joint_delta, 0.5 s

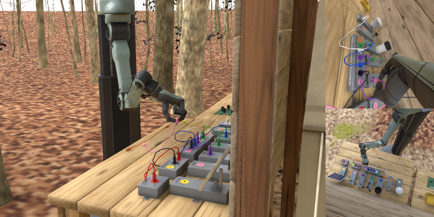R joints -10 17 108 42 -96 -84, 584 233 185, 43 16 -89, -20 98 8, 1, tips 22 41 129, 25 67 131, 8 54 76, -14 52 67. Torso joints 688. Base. Camera 2149 -120 625, -96 17 -23, 18 98 -2

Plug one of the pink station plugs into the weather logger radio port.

R524495364656486113499t501509496i502490494m500500500r500500500 B500500500
